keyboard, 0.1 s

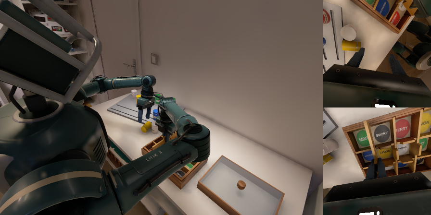R 34 567 601, 0 100 0, 70 0 -72, 6. L -87 516 707, -13 96 -25, -45 -28 -85, 70. Base. Camera 1500, 1 53 85, 100 -2 0

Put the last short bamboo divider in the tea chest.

R> x6 L> a4 w2 i3 e3 l1
